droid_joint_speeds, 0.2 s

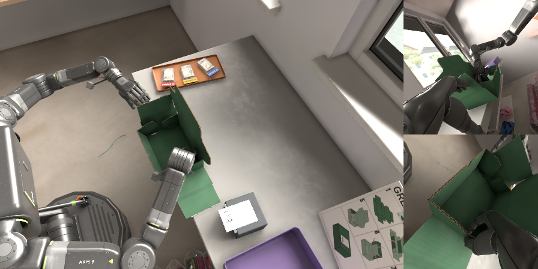R joints 83 24 -59 78 70 -82 -50, 628 -102 789, 29 -29 -91, 4 96 -29, 38, tips 20 44 123, 22 56 122, 3 137 115, -16 133 108, -28 100 105. L joints 37 54 -17 97 125 -57 -65, 527 226 831, 26 -61 -74, -29 69 -67, 96, tips 15 12 123, 21 -107 124, 4 -107 126, -13 -107 122, -28 -104 102. Torso joints 147. Base. Camera 480 -507 1817, 21 45 -87, 92 -40 1

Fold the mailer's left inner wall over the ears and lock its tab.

[0.00, 0.00, 0.00, 0.00, 0.00, 0.00, 0.00, 0.76, 0.000, 0.000, 0.000, 0.000, 0.000, 0.000, 0.000, 0.000, 0.000, 0.000, 0.000, 0.000, 0.000, 0.000, 0.000, 0.81, 0.23, -0.72, 0.46, -1.05, 0.34, 1.47, 0.00, 0.000, 0.000, 0.000, 0.000, 0.000, 0.000, 0.000, 0.000, 0.000, 0.000, 0.000, 0.000, 0.000, 0.000, 0.000, 0.000, 0.000, 0.000, 0.00]
